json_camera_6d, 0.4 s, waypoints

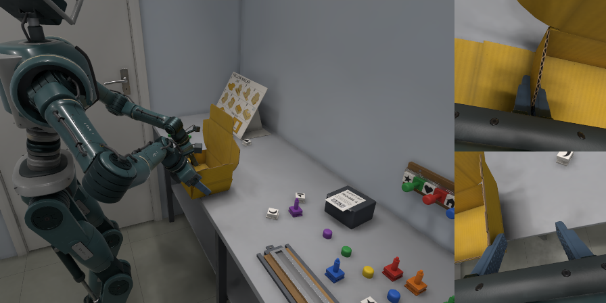R -84 110 1071, 54 56 63, 42 47 -78, 75. L -144 51 1426, 37 75 55, 42 40 -82, 2. Base. Camera 1456, 0 -90 -44
{"right": {"position": [-0.084, 0.110, 1.071], "rotation": [0.732, -0.681, -0.017, 0.420, 0.471, -0.776], "gripper": 0.075}, "left": {"position": [-0.144, 0.051, 1.426], "rotation": [0.829, -0.533, 0.169, 0.421, 0.396, -0.816], "gripper": 0.002}, "base": [0.000, 0.000, 0.000]}

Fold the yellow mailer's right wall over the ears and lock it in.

{"right": {"position": [-0.101, 0.069, 1.116], "rotation": [0.856, -0.481, 0.192, 0.420, 0.429, -0.800], "gripper": 0.075}, "left": {"position": [-0.145, 0.063, 1.434], "rotation": [0.837, -0.523, 0.160, 0.412, 0.411, -0.813], "gripper": 0.000}, "base": [0.000, 0.000, 0.000]}
